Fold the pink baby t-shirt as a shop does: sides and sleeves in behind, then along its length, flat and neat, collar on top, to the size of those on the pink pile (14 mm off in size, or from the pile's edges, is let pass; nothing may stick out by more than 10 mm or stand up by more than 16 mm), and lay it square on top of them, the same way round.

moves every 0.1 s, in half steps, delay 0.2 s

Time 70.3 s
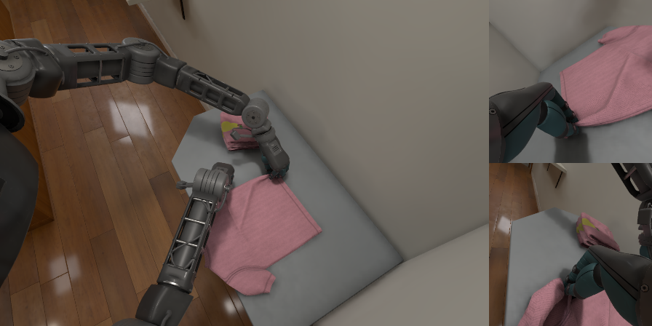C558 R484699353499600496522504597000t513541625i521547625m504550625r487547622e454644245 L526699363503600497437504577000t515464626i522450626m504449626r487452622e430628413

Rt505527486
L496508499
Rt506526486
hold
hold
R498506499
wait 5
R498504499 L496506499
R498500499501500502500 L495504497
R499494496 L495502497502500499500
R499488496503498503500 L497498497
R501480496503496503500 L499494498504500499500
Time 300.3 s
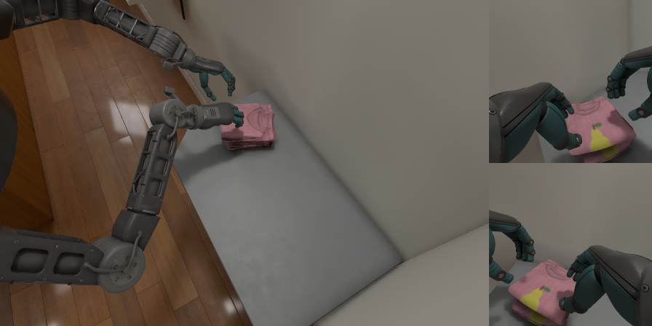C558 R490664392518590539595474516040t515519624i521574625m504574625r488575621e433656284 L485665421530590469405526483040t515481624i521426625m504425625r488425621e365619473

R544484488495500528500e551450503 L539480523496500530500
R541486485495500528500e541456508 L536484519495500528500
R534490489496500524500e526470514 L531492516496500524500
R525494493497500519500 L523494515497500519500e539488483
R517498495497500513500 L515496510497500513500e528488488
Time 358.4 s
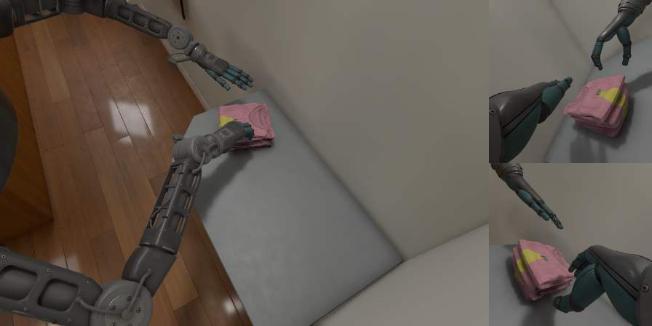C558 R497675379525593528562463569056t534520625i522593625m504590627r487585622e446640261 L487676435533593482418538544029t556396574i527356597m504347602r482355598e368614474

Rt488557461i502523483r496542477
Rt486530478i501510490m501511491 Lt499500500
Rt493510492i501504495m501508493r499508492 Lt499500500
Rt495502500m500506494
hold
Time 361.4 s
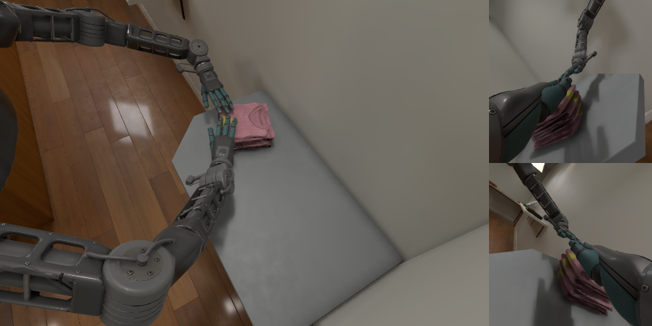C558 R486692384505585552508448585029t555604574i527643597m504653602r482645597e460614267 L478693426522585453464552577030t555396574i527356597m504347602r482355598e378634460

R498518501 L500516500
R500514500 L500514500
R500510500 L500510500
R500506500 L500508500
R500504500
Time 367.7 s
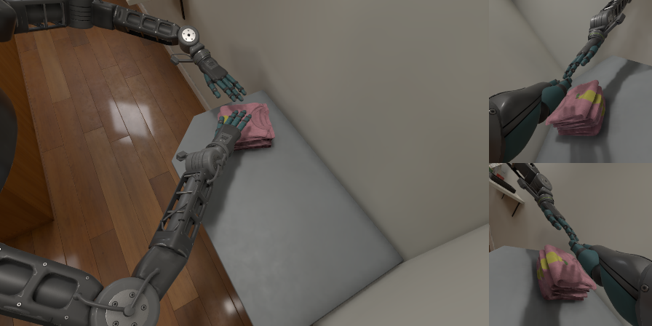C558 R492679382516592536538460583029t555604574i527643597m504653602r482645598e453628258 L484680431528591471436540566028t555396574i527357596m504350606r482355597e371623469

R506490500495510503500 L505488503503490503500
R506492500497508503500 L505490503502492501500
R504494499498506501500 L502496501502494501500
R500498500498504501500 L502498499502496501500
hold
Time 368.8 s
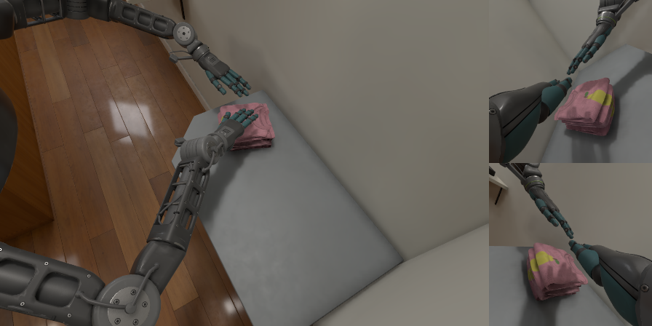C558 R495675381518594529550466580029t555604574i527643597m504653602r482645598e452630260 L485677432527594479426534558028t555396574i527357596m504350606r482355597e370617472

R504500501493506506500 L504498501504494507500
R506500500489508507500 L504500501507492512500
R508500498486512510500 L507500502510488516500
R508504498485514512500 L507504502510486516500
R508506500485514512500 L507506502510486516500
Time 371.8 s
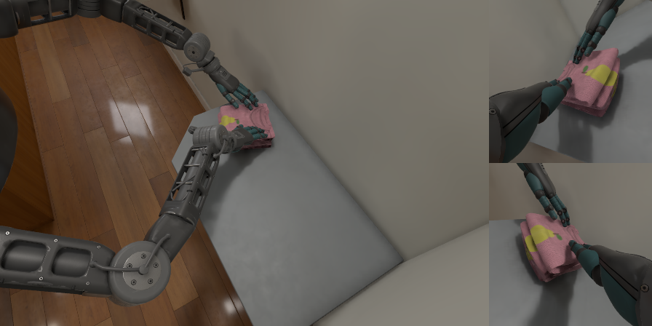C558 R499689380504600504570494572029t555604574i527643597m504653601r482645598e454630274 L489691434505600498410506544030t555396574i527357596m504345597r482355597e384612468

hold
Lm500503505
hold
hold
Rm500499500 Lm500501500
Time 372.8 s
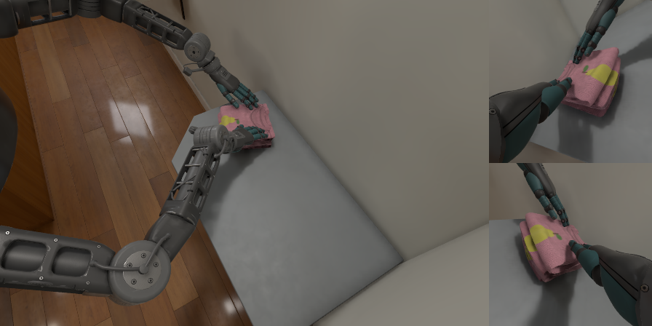C558 R500689380504600504569494572029t555604574i527643597m505653602r482645598e454630274 L490691434505600498410506544030t555396574i527357596m505346601r482355597e384613468

R507500502m500500501 L506502500
R507500502 L506502500
L504500501
R502500501 L502500501m499500501
hold
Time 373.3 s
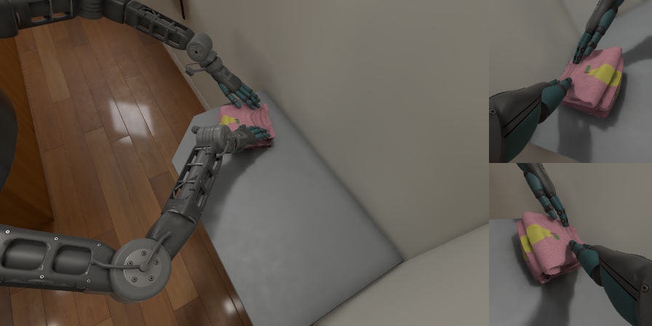C558 R501689381504600504570494572029t555604574i527643597m505654602r482645598e454630275 L491691434505600498410506544029t555396574i527357596m505347602r482355597e385613467

hold
Rm499499500
hold
hold
R500502500 L500502500
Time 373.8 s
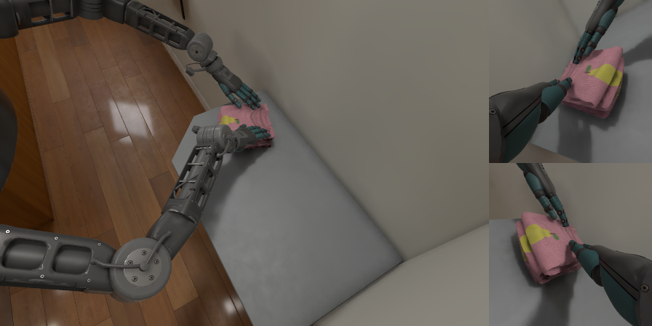C558 R502689381504600504570494572029t555604574i527643597m504653602r482645598e454630275 L491691435505600498410506544030t555396574i527357596m504347602r482355597e386613466

Lm500501501
R499504498m500500501 L500504500
R499504498 L500504500
R500504500 L500504500
R500504500 L500504500
Ri500500499 L500504500501500502500m500501501
hold
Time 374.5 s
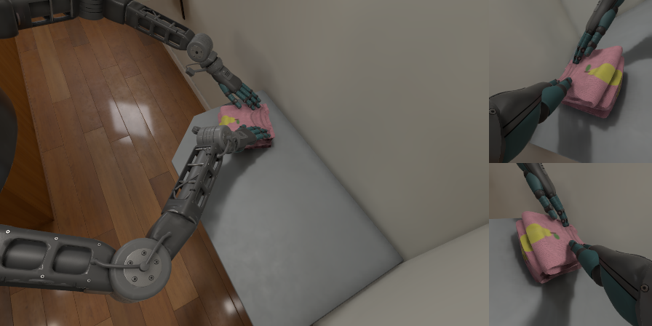C558 R502690381504600504569494572030t555604574i527644597m504654602r482645598e454630275 L492691435506600498410506544030t555396574i527357596m504346602r482355597e386613466

Li500500501
hold
Ri500500501
Rm500498502
hold
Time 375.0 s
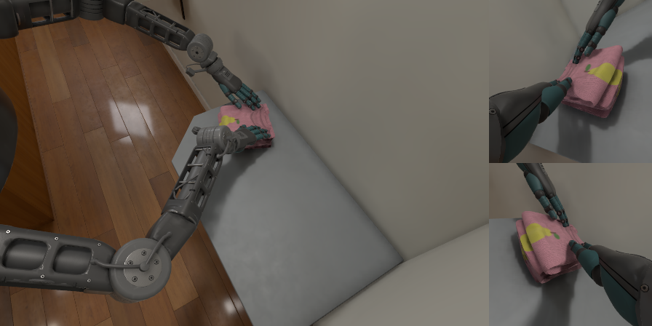C558 R502690381505600504570494572030t555604574i527644596m504654601r482645598e454631275 L492691435506600497410506544030t555396574i527356596m504346601r482355597e386614466

Lm500502502
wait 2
L500502500m500502503
R502502499i500500499m499498502 L502502499
R504502499
R504502501i500499500 L504502501
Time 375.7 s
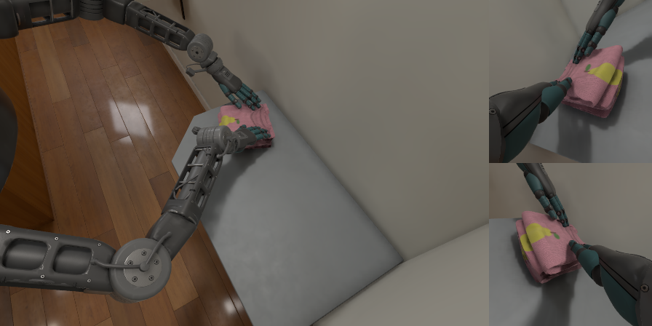C558 R502690381505600504569494572030t555604574i527644597m505654601r482645598e454631275 L492691435506600497410506544030t555396574i527356597m505346601r482355597e386614466

R506502500 L506502500
R506502500 L506502500
R506502500 L506502500i500501500
Rm499498503
R504500499 L504502499
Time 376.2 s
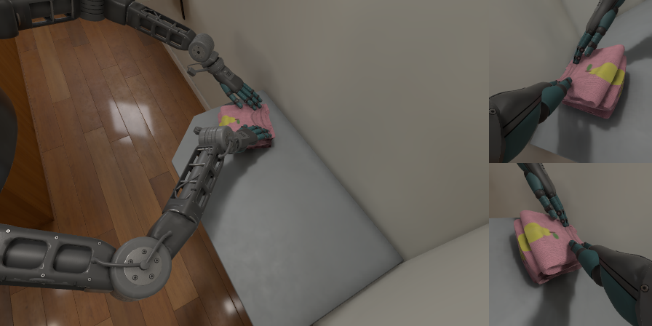C558 R503690381505600504569494572029t555604574i527643596m505653602r482645598e454630276 L493691435506600497411506544030t555396574i527356597m505347602r482355597e387614466

R504502499i500500501 Lm498502502
R504502499
Rm498498502
hold
Li500499500
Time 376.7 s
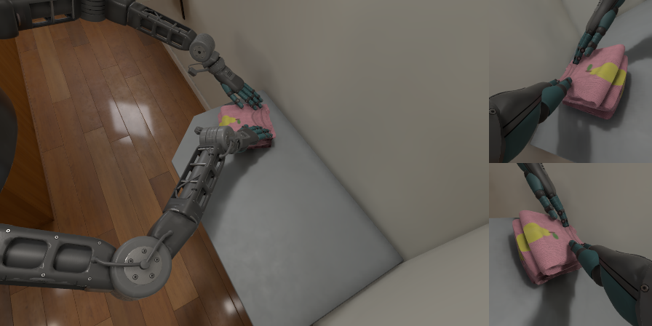C558 R503690381505600505569493572029t555604574i527643597m505653602r482645598e454630276 L493691435506600497411506544029t555396574i527357597m505347602r482355597e387614465

Lm498502501
Ri500500499
hold
L501502502
Rm498499502 Lm498502503
Ri500500501 Li500501501
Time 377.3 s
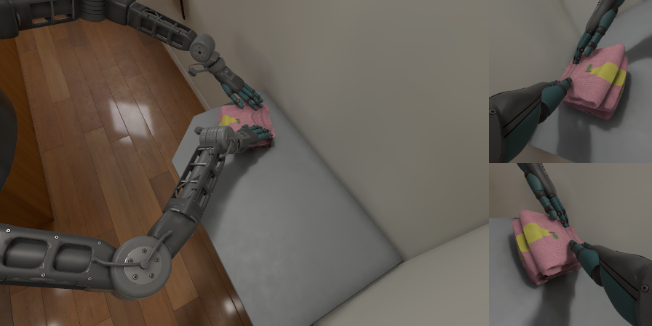C558 R503690381505600505569493572029t555604574i527643596m505653602r482645598e454630276 L493691435506600497411506544030t555396574i527356596m505347601r482355597e387614465

R502498499 L500498500m498502503
R502494499m498498502 L500494500
R502488499m498498501 L500490500
R502482499m498499500 L500484500
R500476500m499498500 L502476499
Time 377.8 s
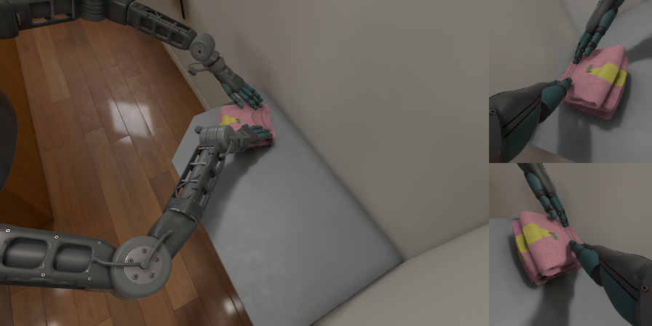C558 R503689381505600504569494572029t555604574i527643597m504652604r482645598e454630276 L493691435505600498411506544029t555396574i527357597m503348603r482355597e387614465

R498472499500500500500m500499500 L500470500499502498500m501499499
R495470497503496497500m501503496 L497468503497504495500
R495472495505494495500m502504496 L491472505496506493500m501498498
R492476494507492494500 L490476503495508491500m501499499e481492513
R490478494509490494500 L490478501494508491500
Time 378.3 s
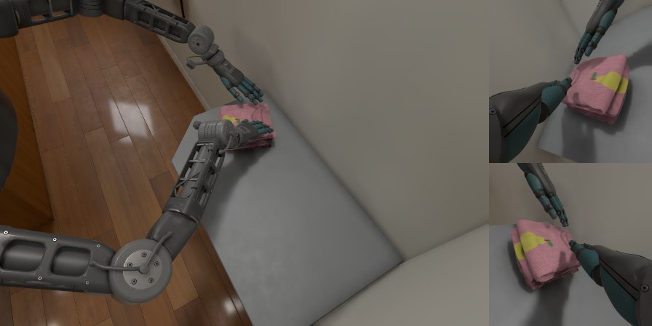C558 R503683381506600506568492573028t555604574i527643597m503651604r482645598e455628274 L493684435507600496411508546029t555396574i527357597m504347603r482355597e385612467

R488480495509490494500 L489480499494510491500
R487484497509490494500e499494473 L486484495494510491500
R483486498509490494500 L486486493494510491500
R482486501511490493500 L484488494494510491500
R482490503509490494500 L484490494495510491500
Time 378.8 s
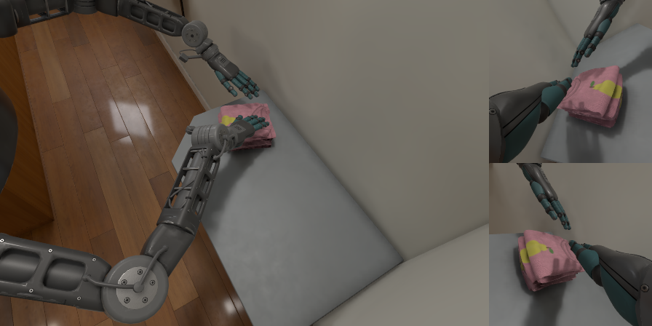C558 R500677380511598514561482577029t555604574i527643597m505653602r482645598e455627268 L490678435515598490417518552030t555396574i527357597m504347602r482355597e380611470

R483496505507490496500 L484494494495510491500
R486496504507490496500 L486496495496510493500
R490498503505492497500 L491498496497508497500
R492498502 L493498496498504499500
R496500501502498499500 L496500499498502499500
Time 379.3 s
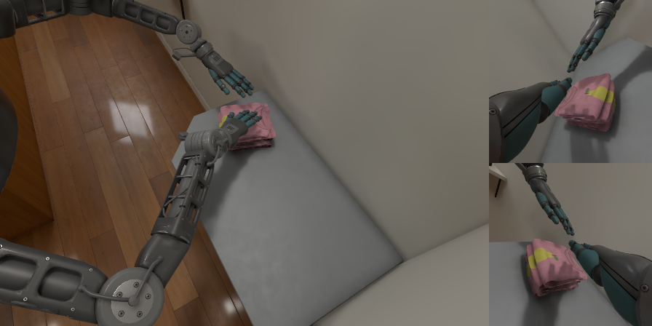C558 R496675381514596522553474581029t555604574i527643597m505653602r482645598e454628263 L487676433521596485424526559030t555396574i527357597m504347602r482355597e374614472

hold
hold
hold
hold
R500502500 L502502499
R501504502501498498500 L501504498499502498500
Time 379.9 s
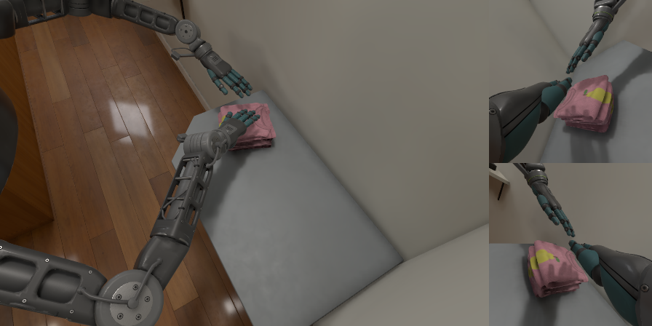C558 R495675381515596523551472581029t555604574i527643597m505653602r482645598e454628262 L486676432522596483425528560030t555396574i527357597m504347602r482355597e373615472

R502508501503496497500 L501506498497504497500
R502512501503494497500 L502510499497504495500
R503516503505494497500 L503516497497506495500
R502518506507492496500 L507520496496508493500
R504520507509490494500 L507522494494510493500
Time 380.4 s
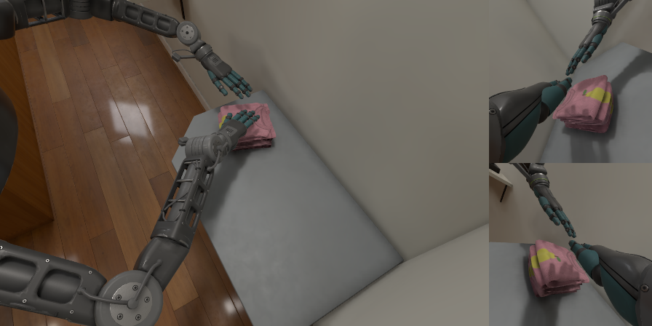C558 R496677381516595526548470582029t555604574i527643597m505653602r482645598e453629262 L486678432524595481427531561030t555396574i527357597m504347602r482355597e373617471

R504520507509490494500 L505522495494510493500
R502522508509492495500 L505522495494508493500
R502522508510492497500 L505522497494508493500
R502522508510492497500 L505522495492508494500
R504520507510492497500 L505522495492506494500
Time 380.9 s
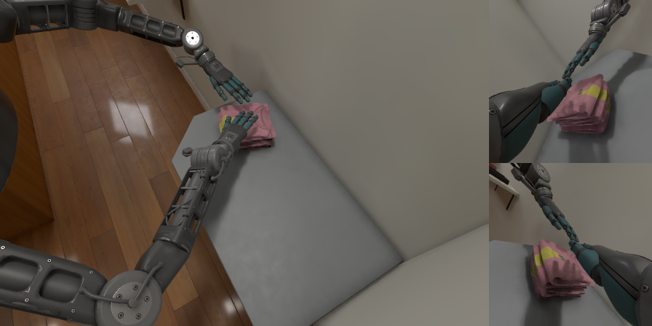C558 R497682384518592534540461583029t555604574i527643597m505653602r482645598e452631262 L488683430528592473434538565030t555396574i527357597m504347602r482355597e375624468

R502522508508494498500 L504524493493506496500e512520482
R500522508510494499500 L504522493491508496500e516518481
R501524510510492499500 L504522491491508496500
R502522508511492501500 L503522489489508497500
R502520508511494501500 L504522491489506499500
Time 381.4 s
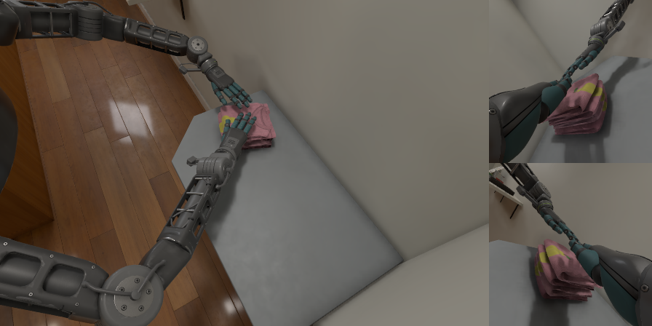C558 R497688386516589544534453582029t555604574i527643597m505653602r482645598e452632264 L489689428530588464441547566030t555396574i527357597m504347602r482355597e378630463

R502522506509496502500 L502524493491504498500
R499522504 L501522496
R499522502502498499500 L499522498
R498522501 L500522500
R500520500 L500520500
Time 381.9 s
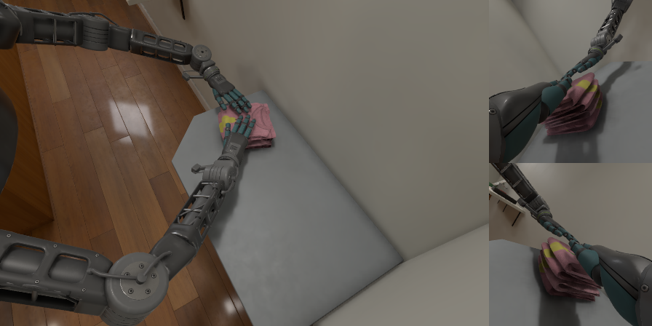C558 R497693388514585550531448580029t555604574i527643597m505653602r482645598e454630268 L490695426530585457445552565030t555396574i527357597m504347602r482355597e381636457

R502518499 L502518499
R502514499 L502514499
R502510499 L502512501
R501510502 L502508501
R501508502 L502506501
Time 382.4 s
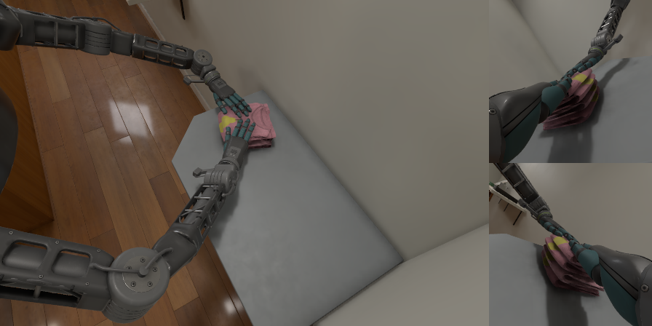C558 R498698388514585551530448580029t555604574i527643597m505653602r482645598e454631270 L490699426530585457445552565030t555396574i527357597m504347602r482355597e383638455

L501504502
L500504500
Li500500499
Lt500500501
Rt500499501
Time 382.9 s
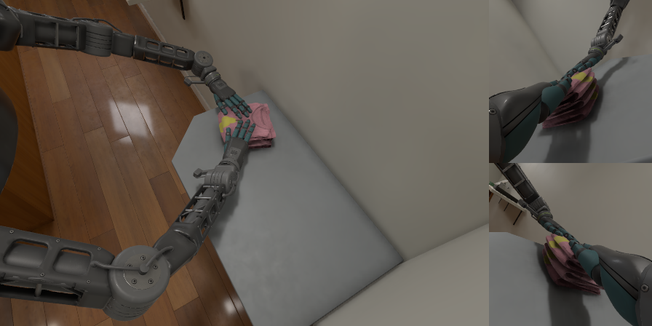C558 R498699388514585551530448580029t555604574i527643597m505653602r482645598e454631271 L491700426530585457445553565030t555396574i527357597m505346602r482355597e384639453

hold
hold
Li500500501
R500502500t501500500
Lr500501500
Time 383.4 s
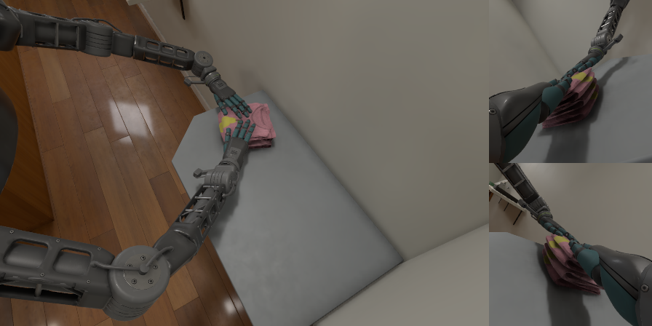C558 R498699388514585551530448580030t555604575i527643597m505653602r482645598e454631271 L491701426530585457445552565029t556396574i527357596m505346602r482355597e384639453

hold
R502500499 L502500501
R504502501 L504500501m499501500
R506502500 L506502500
R506500500 L506502500i499501500
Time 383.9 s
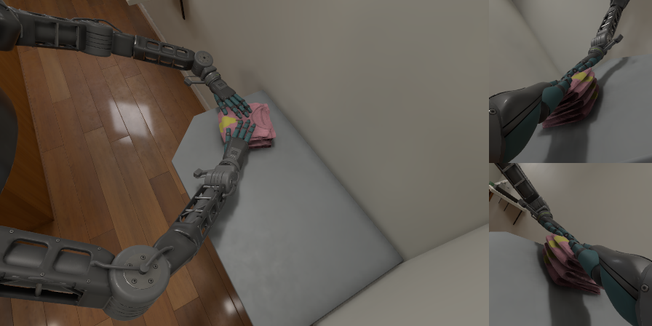C558 R498699388514585551530448580030t556604574i527643597m505653602r482645598e454631271 L491700426530585457445552565030t556396574i527356597m505346602r482356597e384639453

R508500500 L508502500
R509502502 L509502502m500500501r500499500
R511502501t499500500 L509502502i499500501
R509502502 L509502502r500500501
R507500502 L508502500r500501501
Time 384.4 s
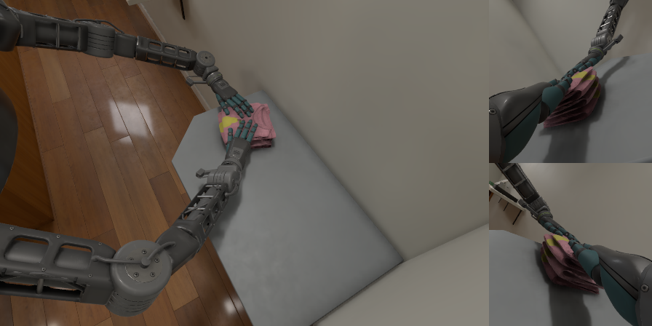C558 R500700389514585551530448580030t556604574i527643597m505653602r482645597e455629273 L493701427530585457445553565029t556396574i527357596m504347602r482354597e386639452

R504500501
R504500501t499500501 L504502501
hold
Lt498500501m501500500
Li500501501
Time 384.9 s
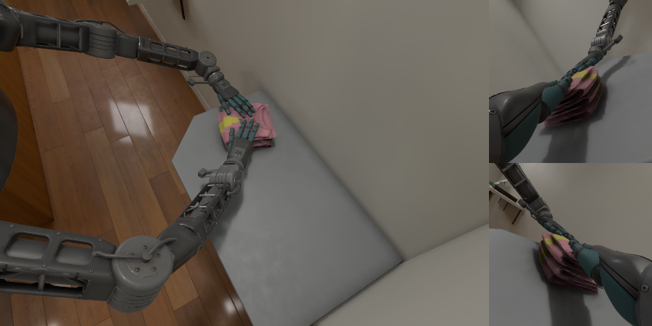C558 R501700389514585551530448580030t556604574i527643597m505653602r482645597e455628274 L494701427530585457445553565030t556396574i526356597m504347602r483355597e388638451

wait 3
Lt497500501
Rt499501500 Lm499500500
Lt497499501
Lt497499500i499500500r499501501
Rt499500500 Lt496499500i499500500
Li500501500
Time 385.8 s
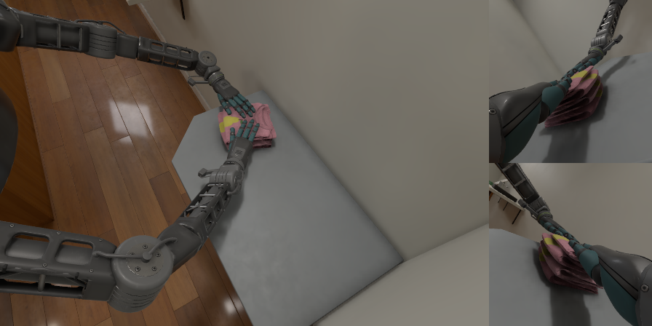C558 R501700389514585551530448580029t556604574i527643597m505653602r482645597e456628274 L494701427530585457445553565029t555396575i527357597m504347602r483355597e388638450

Li500501500
Rt498501500
Rt497501500
Rt500500501 Li500500501
hold
R500502500
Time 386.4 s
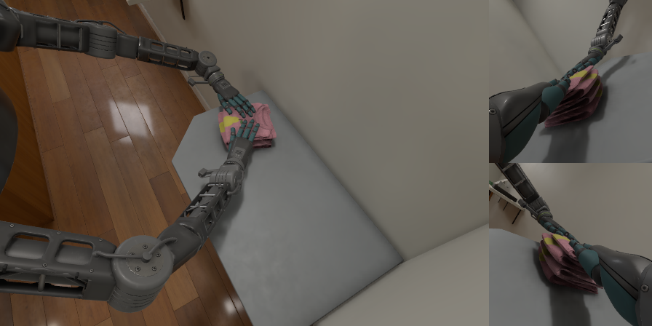C558 R501700389514585551530448580029t555604574i527643597m505653602r482645597e456628274 L494701427530585457445553565028t552395574i527357596m504347602r482355598e388638450

hold
Lt498500501r500499500
Rt501500500
hold
Rt502499500
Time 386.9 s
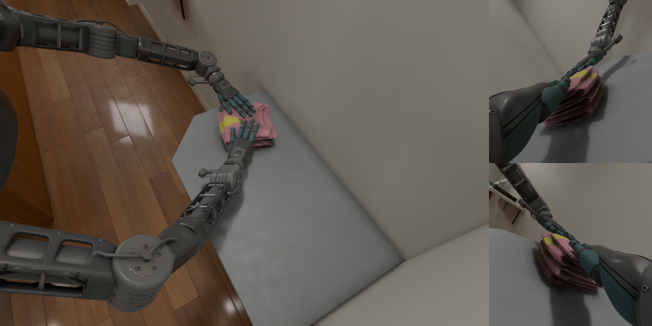C558 R501700389514585551530448580029t555604575i527643597m505653602r482645597e456628274 L494701427530585457445553565029t552395574i527356597m504347602r482354597e388638450

Lr500500499
Rt501500500i500500499
R500504500 L502504499r500501500
L502506499
R502504499t499500500
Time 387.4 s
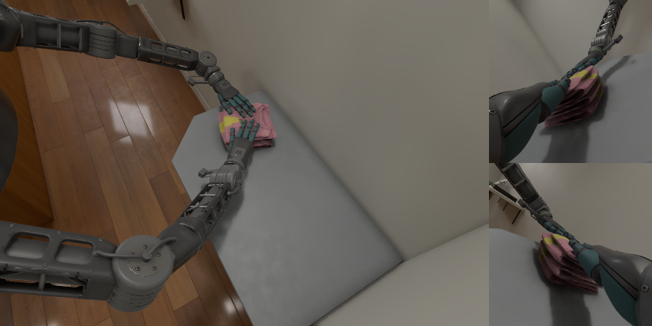C558 R501700389514585551530448580029t556604574i527643597m505653602r482645597e456628274 L494701427530585457445553565029t552395574i527356597m504347602r482354596e388638450

R502504499t497501500i500500501 L500506500i499501501r500500501
Rt500500501 L500506500501500502500
Rt496500501
Rt500499501m499500500
Rt500499501 Lr500501501
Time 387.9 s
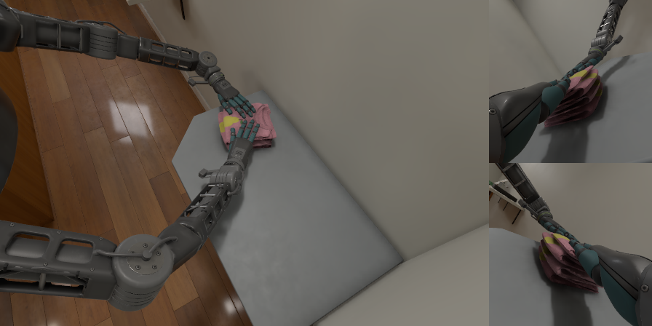C558 R501700389514585551530448580030t556604574i527644596m505653602r483645597e456628275 L494701427530585456445553565029t552395574i527357597m504346602r482354597e389639450

Ri499499501
Rt499500501 Lm501500500r500501501
Lr500501501
Rt498500501 Lt498500502
Rt501499501 Lm500501501
R500500500t501498500 L500502500t499501502
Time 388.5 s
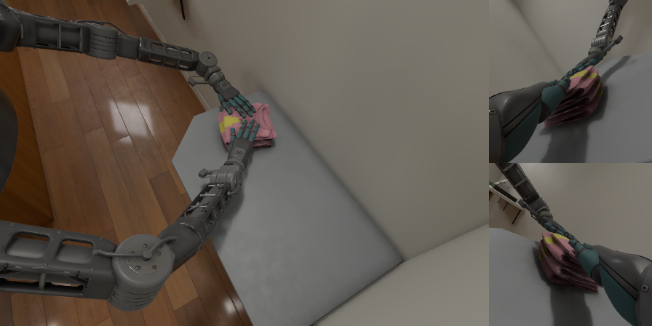C558 R501700389514585551530447580030t556604574i527643597m504653602r483645597e456628275 L494701427530585456445553565029t552395574i527357597m505346602r482355597e389639450

R500496500t502498500 L500498500
R500490500 L500492500
R500482500t500500501 L500484500
R500474500t502500501 L500474500t498499500e493486519
R500470500498502501500t501501500 L500468500t500499499i500499500e487482522
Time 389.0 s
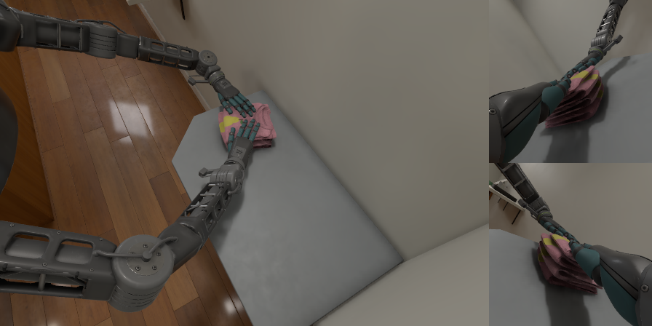C558 R502699389514585551530448580031t555603574i526643597m504653602r483645597e456628274 L494700427530585457445553565029t552396576i526357597m505347602r483356598e389638450

R498466499496504501500t498501500i501500500 L499466502505496503500t503500499m500499500r500499499
R497464495490508501500t499501500 L495464505510492506500t504500499
R493464489484512502500 L492462508514488507500i500500499
R494464487480514503500 L490462511517486508500i501499498m500500499
R494464487478514504500 L490464509517486510500t501500500i501500500m500499499
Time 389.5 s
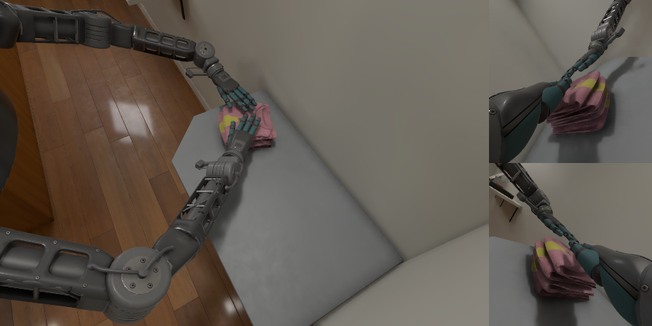C558 R501691388515587547533451581030t555604575i527643597m504653602r482645597e456627269 L494692428529587461442549565030t554396575i526356597m505346602r482355597e384634457

R497466488481514505500 L492466508518486512500m499500500
R497468490483514507500 L494468508513486511500i500501501
R498470492485514506500 L494470508511486511500t501500500m500501500
R498470492485514506500 L493470506509486512500t499500500e501448520
R496472493486514508500 L495470505509486512500t499500500m500500499
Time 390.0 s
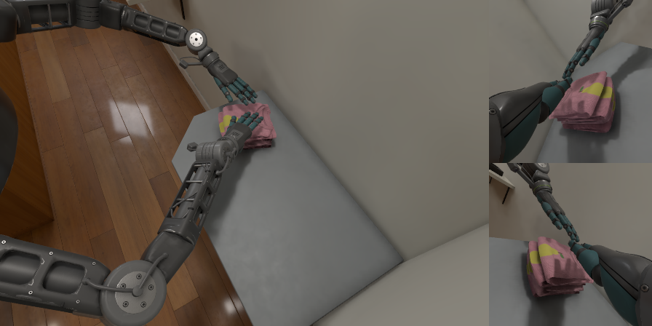C558 R500682384516595527546469583030t556604575i527643597m504653602r482645597e454629265 L491683431524595480428532562030t556396574i527357597m504346602r482355597e379622467

R497472495486514510500 L496472507509486512500t497499500
R497474495488514509500 L495476505509488512500t499500500m500500501
R498478494489512507500 L497478503507488512500
R498484494491510506500 L498482501505490511500t501500500
R499486496493508506500 L499486502505492509500
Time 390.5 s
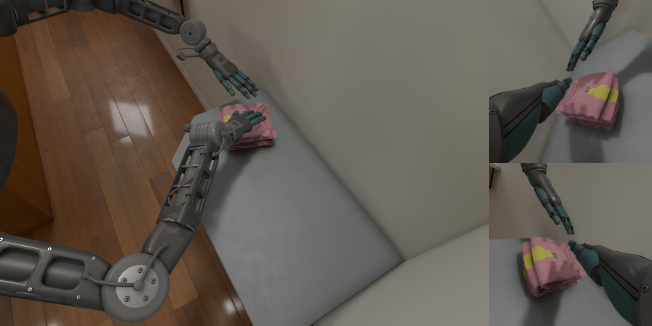C558 R499675382511598514559482579030t556604575i527643597m504653602r482645597e456625267 L489676433515598491419518555029t555396574i527357597m504346601r482355597e379610471

R498492499495506505500 L498490501502494506500
R498494501497504503500 L498494501501496504500
R500496500497502503500 Lt501500500
hold
R502500499500500500500 Lt499500500
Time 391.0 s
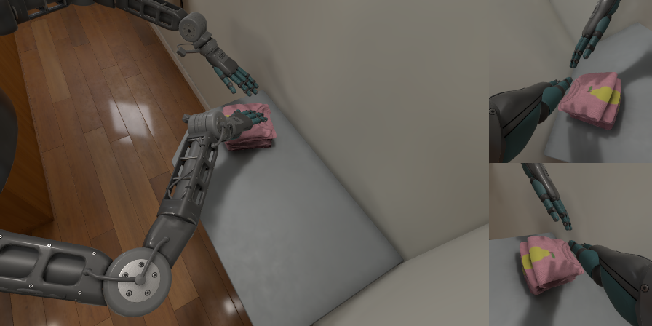C558 R498672381507599508564489576030t556604575i527643597m504653602r482645597e457623269 L489673434509599494414511550029t556396574i527357597m504347602r482355597e380606471

Lt497499500
Lt496499500
Lt499500500
R500502500
R498504501501498498500 L499502498499502498500
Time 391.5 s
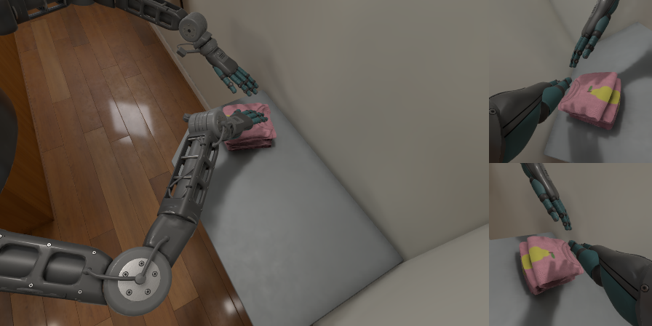C558 R499672381507599508564490576030t556604575i527643597m504653602r482645597e457623270 L489673434509599494414511550029t554395574i527357597m504347602r482355597e380605471

R498506501503496497500 L498506499499504496500
R498508499505492497500 L496508499497506495500
R498510499507490494500 L496510499496508493500
R496512501509490494500 L496512499494510491500
R496516501511488493500 L496516499494512491500
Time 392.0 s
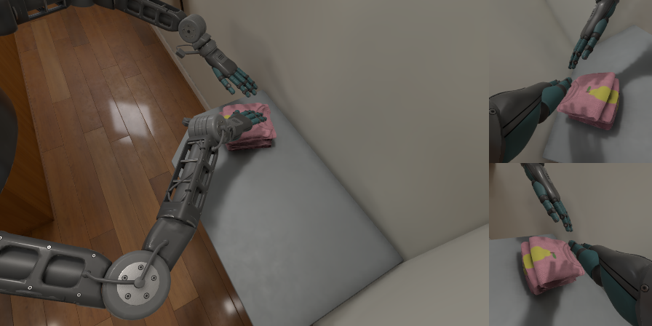C558 R498673381509599511561486578030t556604575i527643597m504653602r482645597e457624268 L488674433512599492416514553029t555396574i527357597m504347602r482355597e379607472

R496518501511486493500 L496518499493514489500
R494518500511486493500 L495518497493514489500
R494518500511486493500 L495518497491514490500
R494520502511486495500 L495518497491514490500
R494520502511486495500 L496520499492514492500
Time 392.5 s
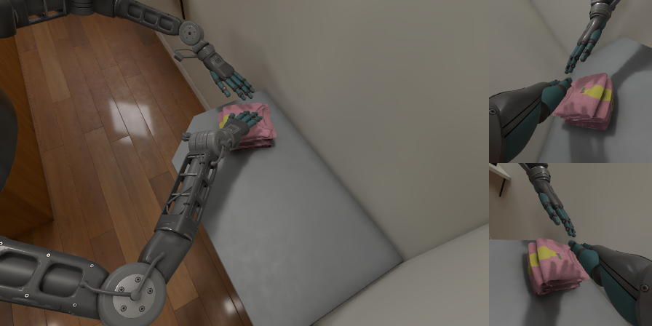C558 R497677381513597521550475583030t556604575i527643597m504653602r482645597e455627264 L487678432520597484425525561029t555396574i527357597m504347602r482355597e376613471

R494518502511484495500 L497520497492516494500
R494518502511484495500 L497520495492516494500
R496520501509486495500 L497520497494514491500
R494520502510486497500 L497520497492514492500
R493520504512484497500 L497520497492516494500
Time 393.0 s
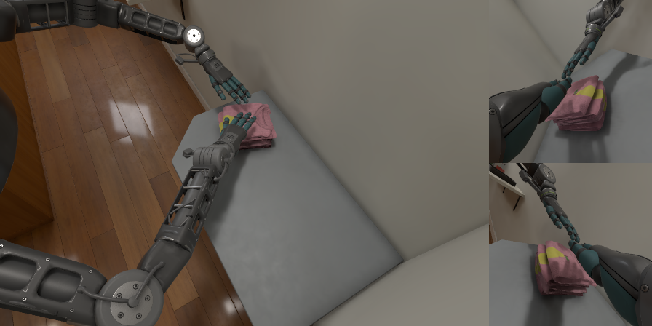C558 R496682382514593533537464586030t556604575i527643597m504653602r482645597e454628261 L487683431524594474436535568030t555396574i527357597m504347602r482355597e376622468

R493518506512482497500 L499520496490518494500
R493516506510482499500 L498518494490516494500e522516482
R495512505510484499500e544394550 L499514496491516496500
R502512499510486499500e534406557 L501514498493516496500
R496520499511484501500e519440557 L501518496491518496500
